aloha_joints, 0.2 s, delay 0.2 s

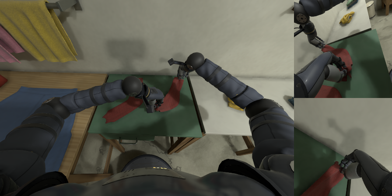R joints 55 44 -54 99 36 -82 55, 615 -247 875, 0 0 -100, 98 -20 0, 0, tips 16 45 122, 22 59 126, 4 52 124, -12 51 122, -27 53 110. L joints 60 22 -73 117 53 -72 23, 409 -67 875, 0 0 -100, -43 90 0, 0, tips 16 -43 122, 22 -57 125, 4 -57 124, -12 -53 122, -28 -56 110. Torso joints 641. Base. Head -3 54. Camera 123 -4 1343, 59 -4 -81, -6 -100 0
[1.056, 0.393, -1.275, 2.044, 0.925, -1.248, 0.408, 0.00, 0.016, -0.043, 0.122, 0.022, -0.057, 0.125, 0.004, -0.057, 0.124, -0.012, -0.053, 0.122, -0.028, -0.056, 0.110, 0.959, 0.765, -0.939, 1.732, 0.636, -1.425, 0.959, 0.00, 0.016, 0.045, 0.122, 0.022, 0.059, 0.126, 0.004, 0.052, 0.124, -0.012, 0.051, 0.122, -0.027, 0.053, 0.110, 0.641, 0.000, 0.000, 0.000, -0.060, 0.942]

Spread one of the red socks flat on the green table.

[1.066, 0.428, -1.255, 2.087, 0.952, -1.265, 0.411, 0.00, 0.017, -0.053, 0.118, 0.021, -0.048, 0.122, 0.004, -0.054, 0.123, -0.012, -0.053, 0.122, -0.028, -0.055, 0.110, 0.981, 0.735, -0.941, 1.744, 0.631, -1.470, 0.976, 0.00, 0.017, 0.055, 0.118, 0.021, 0.048, 0.122, 0.004, 0.052, 0.123, -0.012, 0.051, 0.122, -0.027, 0.053, 0.110, 0.641, 0.000, 0.000, 0.000, -0.057, 0.939]
